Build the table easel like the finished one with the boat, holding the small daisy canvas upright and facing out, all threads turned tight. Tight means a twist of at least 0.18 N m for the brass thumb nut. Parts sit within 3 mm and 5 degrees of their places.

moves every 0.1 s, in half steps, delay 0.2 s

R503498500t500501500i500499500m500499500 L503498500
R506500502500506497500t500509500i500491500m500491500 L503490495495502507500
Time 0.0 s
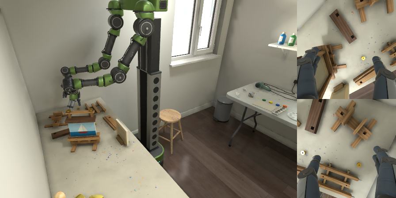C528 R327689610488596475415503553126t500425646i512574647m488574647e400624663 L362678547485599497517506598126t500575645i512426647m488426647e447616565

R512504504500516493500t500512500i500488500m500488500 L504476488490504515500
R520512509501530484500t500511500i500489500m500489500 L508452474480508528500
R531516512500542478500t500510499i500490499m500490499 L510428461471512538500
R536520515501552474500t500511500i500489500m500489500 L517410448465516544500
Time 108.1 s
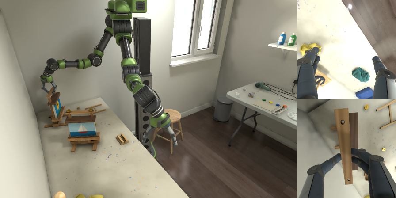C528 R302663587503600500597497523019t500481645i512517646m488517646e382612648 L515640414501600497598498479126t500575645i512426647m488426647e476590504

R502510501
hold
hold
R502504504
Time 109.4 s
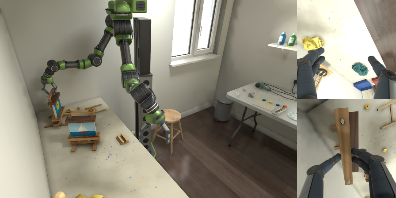C528 R302665587503600500597497523023t500479645i512519647m488519647e383612648 L507641419497598479599500487105t500562646i512439647m488439647e472605516

R507456505500502500500t500494500 L391510582478482536500t500489500i500511500m500511500
R522444518499510502500 L392508581482484536500t500489500i500511500m500511500
R542452534498520503500 L392508581486486537500t500489500i500511500m500511500
R564484555495532507500t500499501 L391504582489488536500t500489500i500512500m500512500
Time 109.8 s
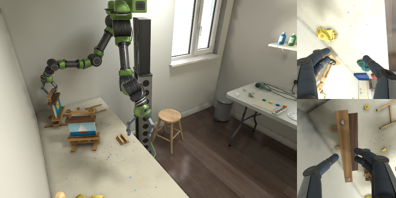C528 R302662587503600500597497522039t500471645i512528647m488527647e383613648 L488643433483589459598518497078t500548646i512453647m488453647e465620535

R576518570494540508500 L393502584494490537500t500488500i500512500m500512500
R579550579495546507500 L394500585498494535500t500492500i500507500m500507500
R572564582495546504500 L394500585501496533500t500491498i500507499m500507499
R560576581498546503500 L395502587503498531500t500496500i500504500m500504500
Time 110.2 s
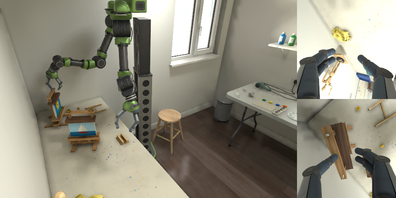C528 R311658595499600497600501506042t500470646i512529647m488529647e392620655 L468644447468581450592538503051t500535646i512466647m488466647e460627552

R551582580499544502500 L395502587504500529500t500492498i500506499m500506499
R541588578500544500500 L396500589506502526500t500483495i500513497m500513497
R535594576501542498500 L399498588509506526500t500496499i500503499m500503499
R526598574501540498500 L401496589510508524500t500505502i500498501m500498501
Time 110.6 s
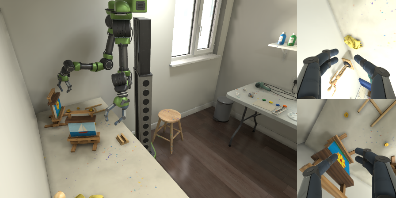C528 R322671609496600496597503477042t500470646i512529647m488529647e405627666 L449644462455574449583555506037t500527645i512473647m488473647e457630567

R520600573501538498500 L402494590511512522500t500510503
R514602571502538497500 L403492593511514520500
R511602568503536495500 L403488593511518520500
R505604567503534495500 L405486594510520517500
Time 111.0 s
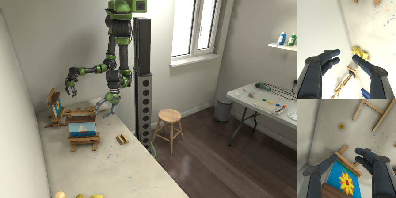C528 R327688622496600497589502454042t500470646i512529647m488529647e411629672 L431643477443569455575566506032t500525645i512476646m488476646e457631579

R502602563503532495500 L406484593509524516500
R500596552502526497500 L407484594510528514500
R500584539502520497500 L409484595508530513500
R500566522501512498500 L409494595512526514500
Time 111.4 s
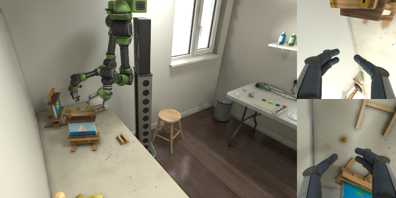C528 R328707634499600499577501436042t500470646i512529647m488529647e410629673 L413641494432565466568573502035t500527645i512475647m488475647e459631587

R500550510 L409508595518522513500
R502528504 L411526592526512511500
L415546590533504509500
L426566588538492505500
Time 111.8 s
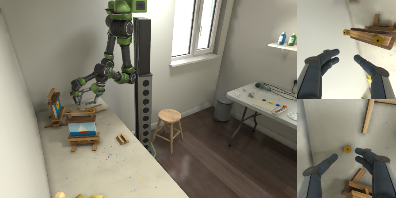C528 R328720639500600500570500429042t500470646i512529647m488529647e405628671 L396640511423561482563578498035t500527645i512475647m488475647e463630591

L438580586542482500500
L454590587546474493500
L470596589546470486500
L484600589545464481500
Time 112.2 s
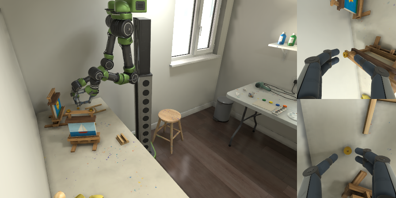C528 R328722639500600500570500429042t500470646i512529647m488529647e405628670 L382650527421561493560579516035t500527645i512475647m488475647e467630592

L494602589543460477500
L502604587541458470500
L508606583539458466500
L512606577535456461500
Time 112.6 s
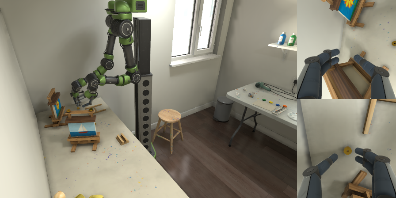C528 R328722639500600500570500429042t500470646i512529647m488529647e405628670 L378668543429571495560563549035t500527645i512475647m488475647e473629592

L514606574530456457500
L516604568528456453500
L520602565524456451500
L522598559520458448500
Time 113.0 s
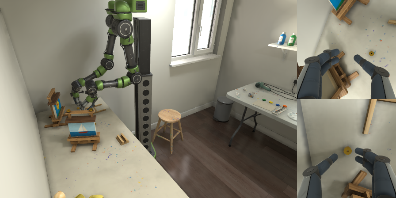C528 R328722639500600500570500429042t500470646i512529647m488529647e405628670 L380687557449586495554536576035t500527645i512475647m488475647e474629588

L523594555515460447500
L518590547512466452500
L515584538509472460500
L511570522507482473500
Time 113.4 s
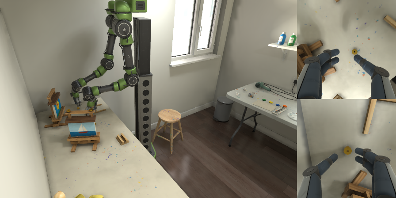C528 R328722639500600500570500429042t500470646i512529647m488529647e405628670 L383704567475597497541513590035t500527645i512475647m488475647e468630583

L506554512503490485500
L505532503
hold
hold
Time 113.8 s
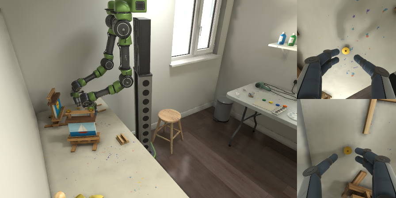C528 R328722639500600500570500429042t500470646i512529647m488529647e405628670 L386719573499600500527500596035t500527645i512475647m488475647e459631579

hold
hold
hold
R500500500
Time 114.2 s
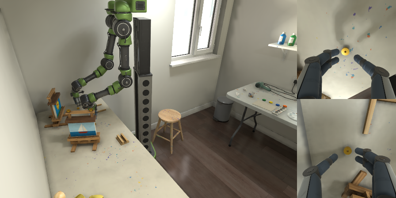C528 R328722639500600500570500429042t500470646i512529647m488529647e405628670 L386721573500600500527500596035t500527645i512475647m488475647e458631579

hold
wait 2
R501518498t500502499i500499500m500499500 L502512501t500498500i500502500m500502500
R502538497t500506498i500496499m500496499 L502526501t500493498i500506498m500506498
R502548497t500504500i500497500m500497500 L503538500t500497499i500503499m500503499
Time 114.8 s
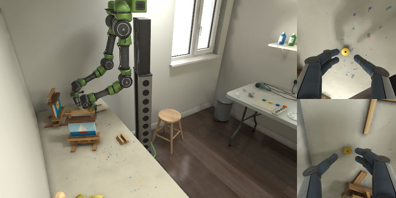C528 R328722639500600500570500429042t500470646i512529647m488529647e404628670 L386721573500600500527500596035t500527645i512475647m488475647e458631579

R501544498t500503500i500497500m500497500 L503540500t500492498i500507498m500507498
R500528500t500508498i500493499m500493499 L503536500t500502501i500498501m500498501
Rt500502500i500499500m500499500 L502530501
R503502502t500507499i500495499m500495499 L502518501
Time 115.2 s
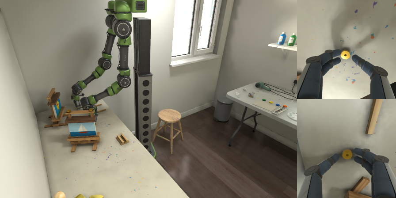C528 R328729639500600500570500429035t500474645i512526646m488526646e400626667 L386727573500600500527500596026t500522644i512479645m488479645e455631578

Rt500497502i500501501m500501501
Rt500497501
hold
Rm500501500
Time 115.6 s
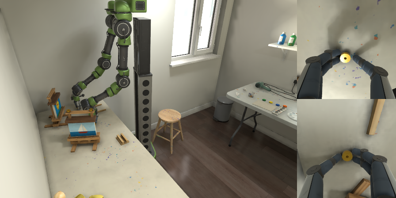C528 R328731639500600500570500429027t500478645i512522646m488522646e399625666 L386731573500600500527500596030t500524645i512477646m488477646e453631578

Rt500504500i500496500m500496500 Lt500497500i500504500m500504500
Rt500505500i500495500m500495500 Lt500496500
Rt500505500i500495500 Li500505500m500505500
Rt500505500i500495500m500495500 Lt500496500i500505500m500505500
Rt500505500i500495500m500495500 Lt500496500i500505500m500505500
